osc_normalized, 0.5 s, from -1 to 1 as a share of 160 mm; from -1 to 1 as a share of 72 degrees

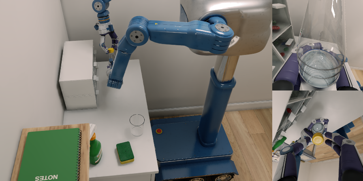R 533 -89 236, -13 31 -94, -67 -73 -15, 39, tips 0 -28 146, 12 27 147, -12 28 147. L 518 -100 111, -2 -94 -35, -99 -3 15, 0, tips 0 6 142, 12 2 142, -12 1 142. Camera 517 1109 1124, -7 -70 -71, -99 10 0

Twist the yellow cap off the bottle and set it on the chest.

[0.017, -0.020, -0.009, -0.048, 0.148, -0.413, 0.39, 0.000, 0.000, 0.000, 0.000, 0.000, 0.000, 0.000, 0.000, 0.000, 0.000, 0.000, 0.000, 0.000, 0.000, 0.000, 1.00, 0.000, 0.000, 0.000, 0.000, 0.000, 0.000, 0.000, 0.000, 0.000]
